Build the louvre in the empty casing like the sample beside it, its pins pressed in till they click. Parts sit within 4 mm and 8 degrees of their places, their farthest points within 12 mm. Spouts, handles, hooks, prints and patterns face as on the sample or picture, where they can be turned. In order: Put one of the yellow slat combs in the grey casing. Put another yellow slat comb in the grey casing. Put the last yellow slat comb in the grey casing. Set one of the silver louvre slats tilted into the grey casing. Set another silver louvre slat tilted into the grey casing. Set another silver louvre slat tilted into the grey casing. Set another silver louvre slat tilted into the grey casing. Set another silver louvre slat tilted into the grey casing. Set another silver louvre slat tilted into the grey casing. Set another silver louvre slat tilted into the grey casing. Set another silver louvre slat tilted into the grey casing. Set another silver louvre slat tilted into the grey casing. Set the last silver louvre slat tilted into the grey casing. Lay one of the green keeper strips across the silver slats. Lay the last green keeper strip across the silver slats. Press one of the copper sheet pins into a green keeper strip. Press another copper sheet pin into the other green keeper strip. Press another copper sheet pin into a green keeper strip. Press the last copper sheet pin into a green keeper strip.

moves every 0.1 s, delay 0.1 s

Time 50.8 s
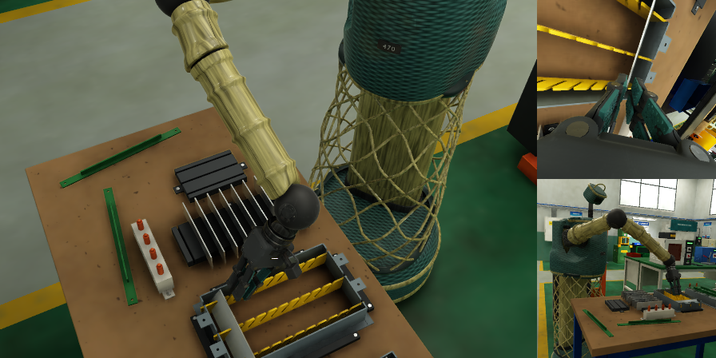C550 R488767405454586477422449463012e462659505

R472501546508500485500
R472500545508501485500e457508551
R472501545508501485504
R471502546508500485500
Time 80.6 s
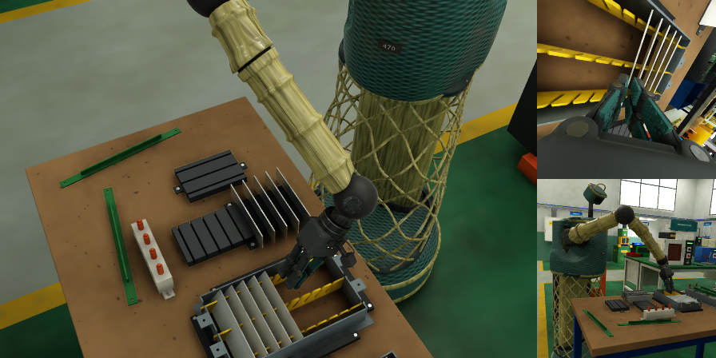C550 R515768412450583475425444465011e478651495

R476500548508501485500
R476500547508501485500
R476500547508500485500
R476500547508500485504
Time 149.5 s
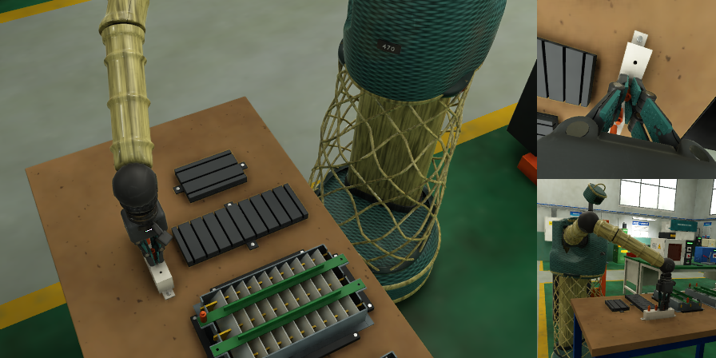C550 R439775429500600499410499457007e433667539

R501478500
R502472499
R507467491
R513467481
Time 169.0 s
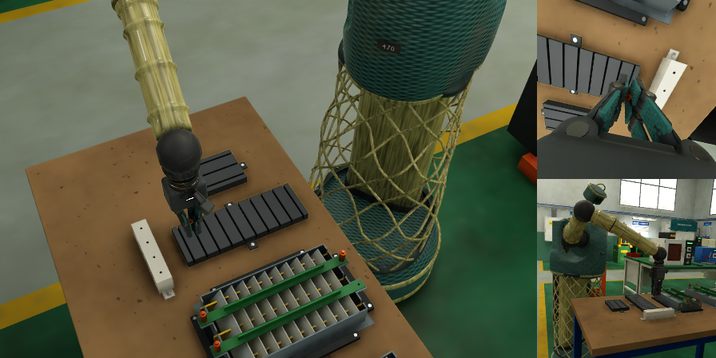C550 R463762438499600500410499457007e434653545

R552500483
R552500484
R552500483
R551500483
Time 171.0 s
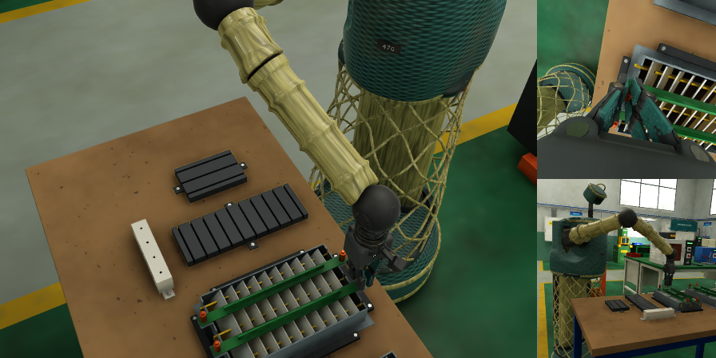C550 R553768408500600500410500456007e483656490

hold
R500502500
R500504500499500500500
R500506500
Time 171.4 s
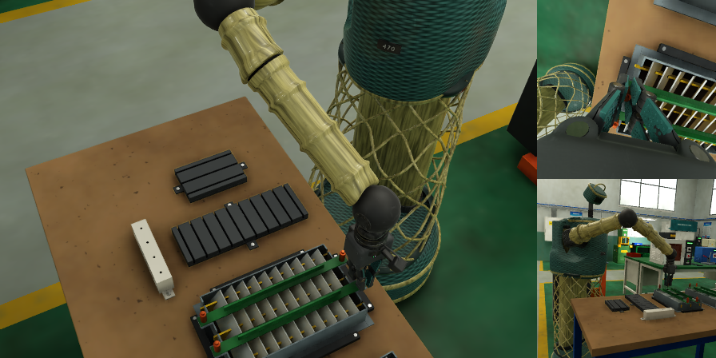C550 R553768408500600500410500456007e483656490

R500508500
R501510500
R501514500
R500515500
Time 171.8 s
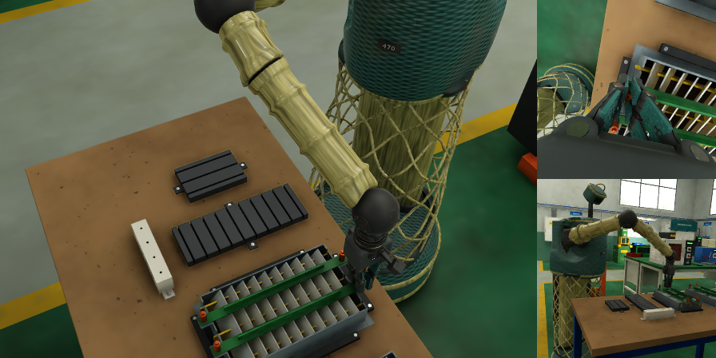C550 R553771408500600499410500456007e483657490

R500517500
R500515500
R500514500
R500511500
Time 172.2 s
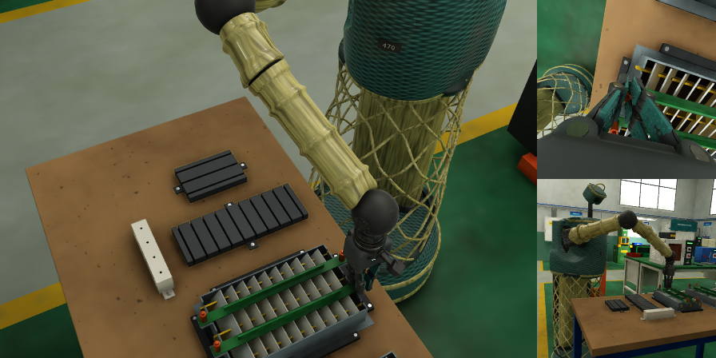C550 R553772408500600499410500456007e483658489

R500507500
R500504500
R500501499
hold
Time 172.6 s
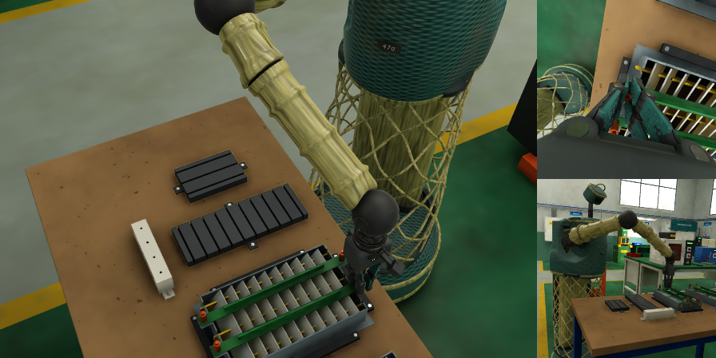C550 R553772408500600499410500456007e483658490

hold
R500501500500500500515
hold
hold
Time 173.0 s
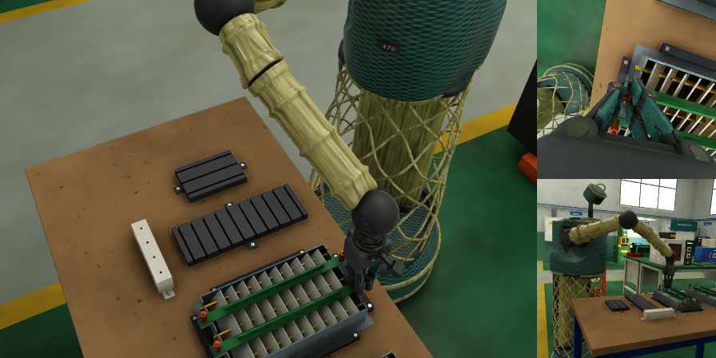C550 R553772408500600499410500456017e483658489

hold
R501494500
R501486500
R502473500500500500506
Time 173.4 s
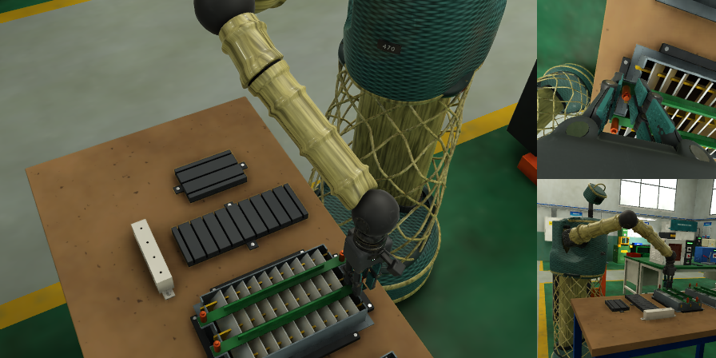C550 R553771408500600499410500456022e483658490

R504460502
R509455505500500500525
R518457508
R520466509500500501520
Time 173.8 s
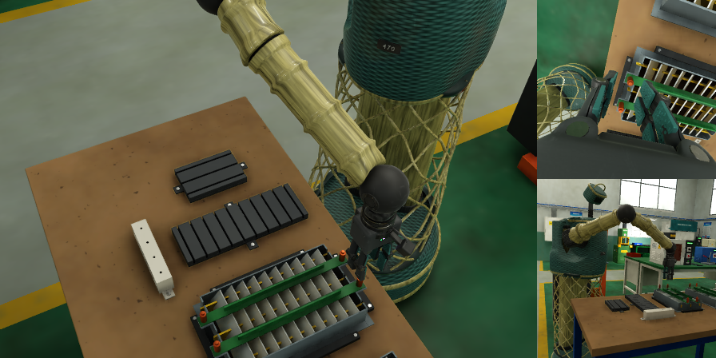C550 R556754410501600499410500456050e483649493

R516476507
R509488505
R503495501
hold
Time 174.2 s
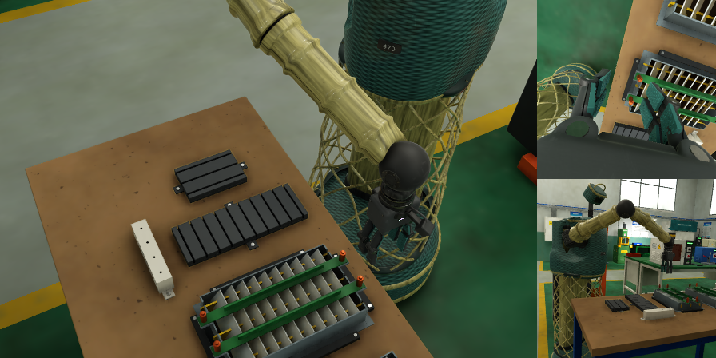C550 R562745413499600499410499456060e486642495

hold
hold
hold
hold
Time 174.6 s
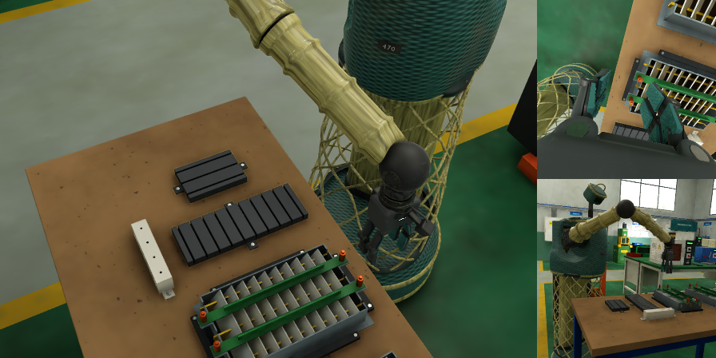C550 R562745413500600499410499456060e486642495

hold
hold
hold
hold
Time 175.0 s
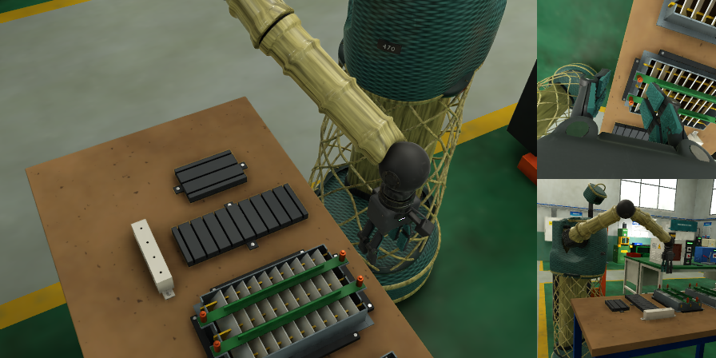C550 R562745413500600499410499456060e486642495

hold
hold
hold
hold
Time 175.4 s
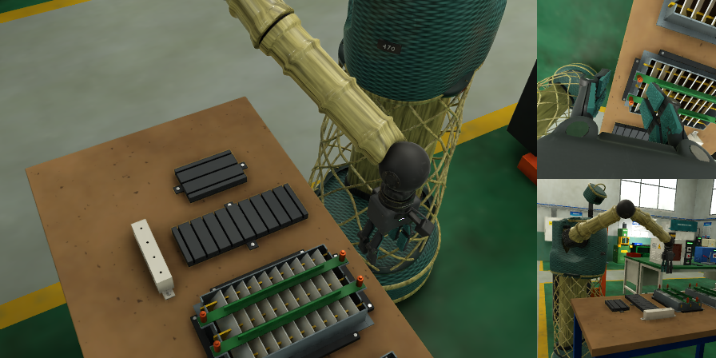C550 R562745413500600499410499456060e486642495

done
